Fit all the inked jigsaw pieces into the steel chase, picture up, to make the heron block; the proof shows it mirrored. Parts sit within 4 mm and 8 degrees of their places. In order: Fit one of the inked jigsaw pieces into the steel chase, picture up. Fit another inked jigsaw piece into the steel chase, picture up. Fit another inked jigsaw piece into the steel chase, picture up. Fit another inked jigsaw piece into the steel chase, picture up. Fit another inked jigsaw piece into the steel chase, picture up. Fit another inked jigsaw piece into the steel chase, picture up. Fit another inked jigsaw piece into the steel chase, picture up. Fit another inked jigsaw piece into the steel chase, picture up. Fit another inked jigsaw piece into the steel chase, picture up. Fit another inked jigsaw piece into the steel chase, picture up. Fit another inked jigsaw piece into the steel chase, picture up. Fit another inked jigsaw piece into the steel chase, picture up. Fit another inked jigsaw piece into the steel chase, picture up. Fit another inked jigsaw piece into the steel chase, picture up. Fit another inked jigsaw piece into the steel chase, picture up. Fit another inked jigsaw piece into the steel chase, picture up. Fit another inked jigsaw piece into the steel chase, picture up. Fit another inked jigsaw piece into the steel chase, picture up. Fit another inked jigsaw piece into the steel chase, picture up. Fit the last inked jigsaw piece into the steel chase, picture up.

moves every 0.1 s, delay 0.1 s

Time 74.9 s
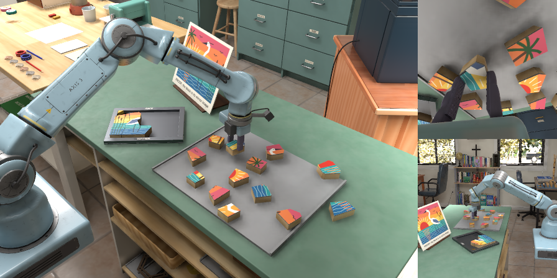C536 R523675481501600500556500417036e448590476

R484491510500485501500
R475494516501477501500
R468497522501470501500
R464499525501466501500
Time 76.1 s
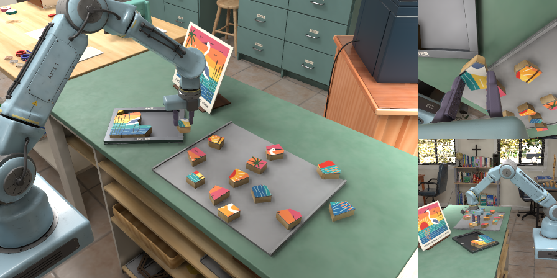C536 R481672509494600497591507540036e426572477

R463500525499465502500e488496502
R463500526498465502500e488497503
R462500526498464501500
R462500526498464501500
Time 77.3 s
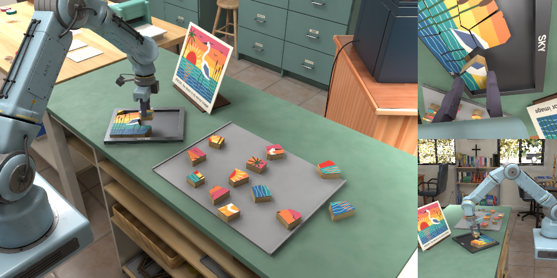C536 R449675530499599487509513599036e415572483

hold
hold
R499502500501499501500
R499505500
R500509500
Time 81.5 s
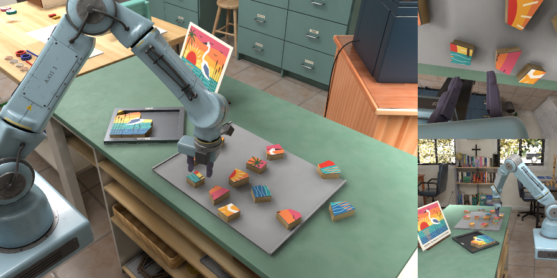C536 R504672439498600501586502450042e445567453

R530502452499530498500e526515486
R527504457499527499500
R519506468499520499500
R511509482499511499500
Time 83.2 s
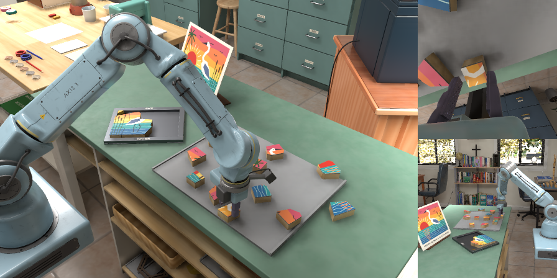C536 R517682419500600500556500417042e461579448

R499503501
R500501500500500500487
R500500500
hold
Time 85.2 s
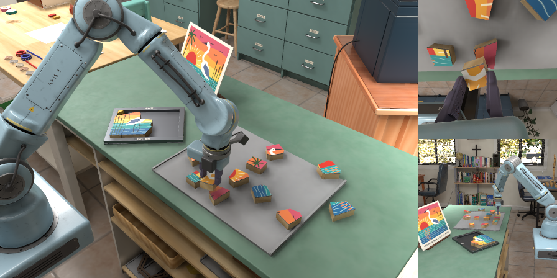C536 R503672443498600501589502455033e442565454

R469500555500467502500
R468500556500467502500
R468500556500467502500
R469500556500466502500
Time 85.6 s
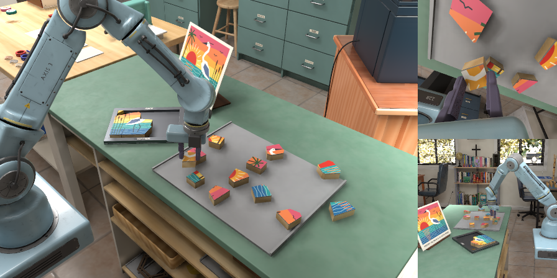C536 R489672468495600500600505505033e432563461

R469500555500467502500
R469500555500467502500
R469500555499467502500
R469500556499466501500
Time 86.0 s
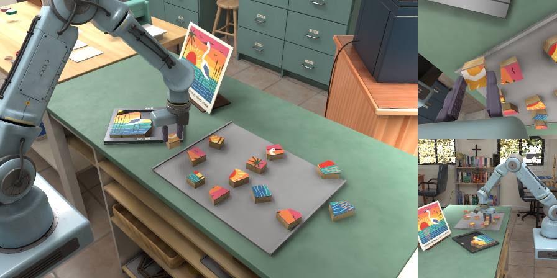C536 R475672492493600496584508554033e425564468

R468500556499467501500
R469500555499467501500
R469500556499466501500
R470500554498468501500
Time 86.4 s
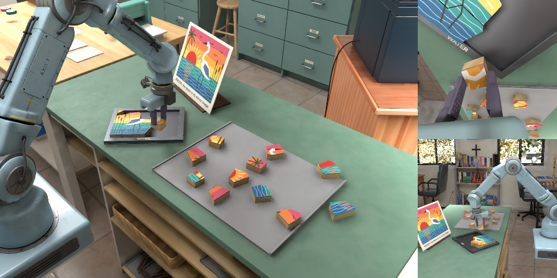C536 R460672517495599491546511588033e418569478

R472502549498471500500
R477504540499476500500
R485506526500484500500
R492508514500491500500
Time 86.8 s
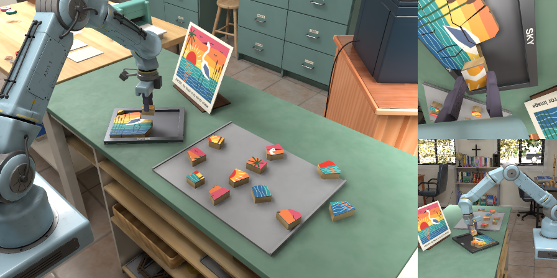C536 R449673536499599487507514599033e414576486

R497507506
R499505502
hold
hold
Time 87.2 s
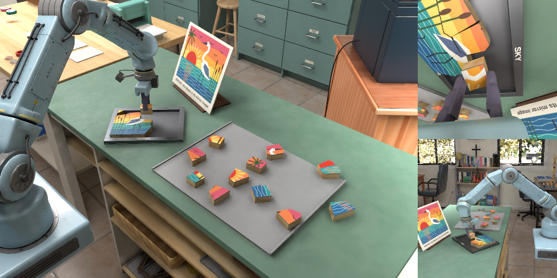C536 R448676539499599487502513599033e414577487

hold
R500503500500501501500
R500506500499503501500
R501510500
R500512500
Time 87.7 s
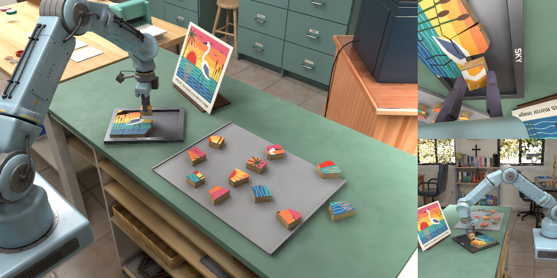C536 R448677539498599486504514599033e415579489

R499514499
R498513498
R498509498
R499505499
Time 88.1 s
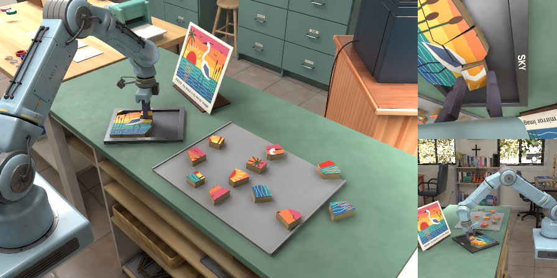C536 R447683538498599486504514599033e415581490

R499503499
hold
R500500500
hold
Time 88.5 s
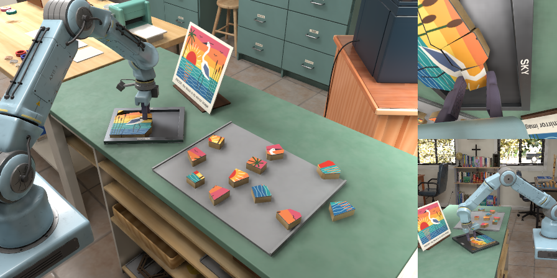C536 R447684538498599486504514599033e415581490

R500500500500500500510
R500500500500500500505
hold
hold
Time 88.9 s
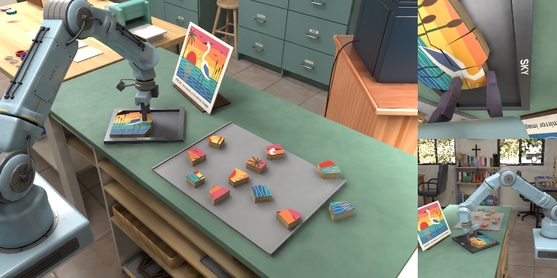C536 R447684538498599486504514599040e415581490

R500499500
R500498500
R500495500
R500491501
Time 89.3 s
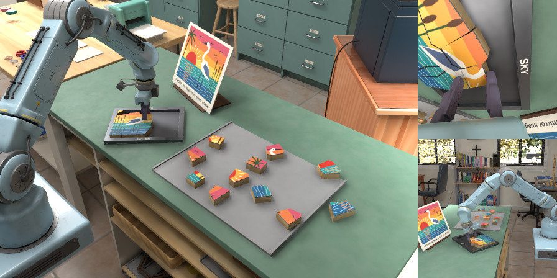C536 R447683538498599486504514599039e415581490

R501487500500500500526
R504482498500497501500
R510479494501493502500
R523483487501486504500
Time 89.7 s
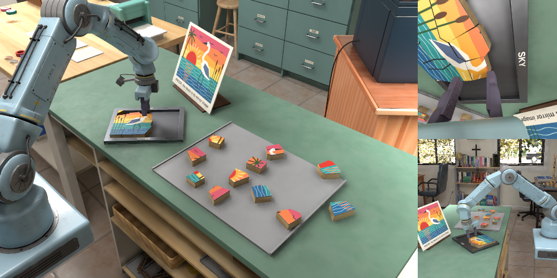C536 R448677538498599486501514599052e416577487

R535489480500478506500
R546495474499470508500
R552498470498466509500
R555500468497465509500
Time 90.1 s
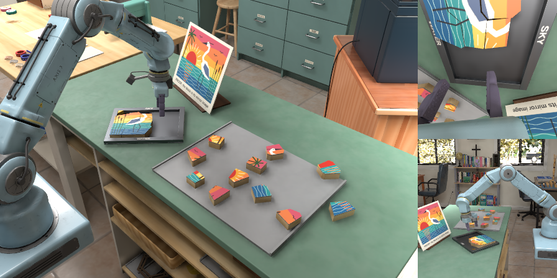C536 R465672528493598484463513592065e431578479

R555501469496465508500
R554500469495464508500
R554500468494464507500
R555500468493465506500
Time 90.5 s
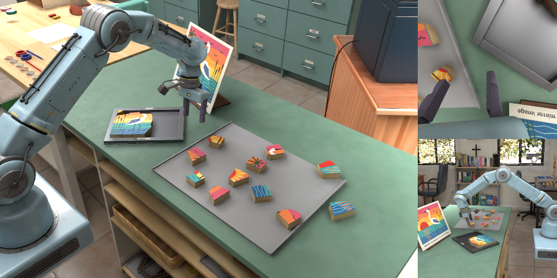C536 R489672515492596473420510559065e447585474

R555500469492465505500
R555500469491464504500
R554500468490464503500
R555500469490465501500
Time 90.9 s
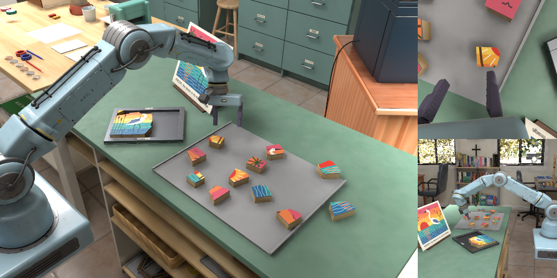C536 R514672501503591460401507508065e457594471

R555500469490465500500
R555500469490464499500
R555500469490465497500
R555500469491464495500e516499477
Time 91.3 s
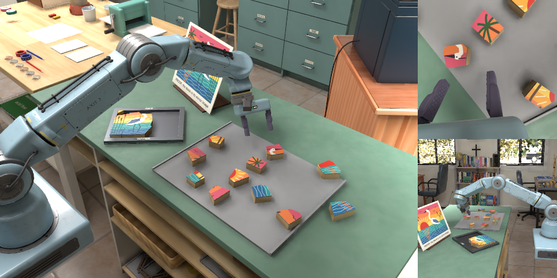C536 R538673487526585454410504456065e464599465

R555500469492464495500
R555499469493464494500
R554500470493465492500
R555500470495464491500
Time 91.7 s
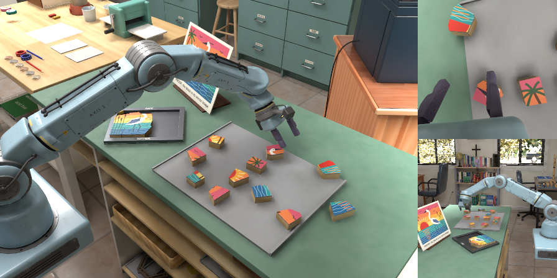C536 R562673473555576466446501416065e471598452

R554501471496465492500
R548502473497468492500
R540504479499473493500
R527505486500482495500
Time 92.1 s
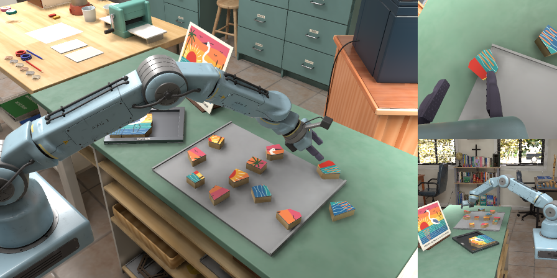C536 R585673461574567493491499400065e479604435

R515506493501490497500
R505506500501495498500
R502505500
hold
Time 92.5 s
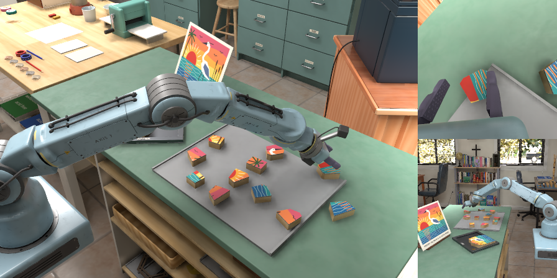C536 R590676457577564503505499400065e482607431

hold
hold
hold
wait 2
R500506500
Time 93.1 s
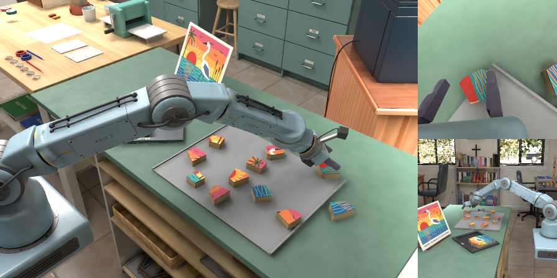C536 R591676458577564504505500400065e482607431

R500512500
R500515501
R500512501
R500509500
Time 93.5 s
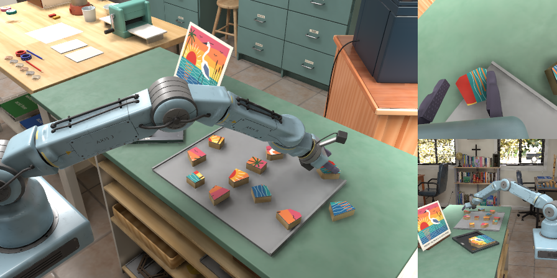C536 R590681458577564504505500400065e482610433

R500506501500500500487
R500503501
hold
hold
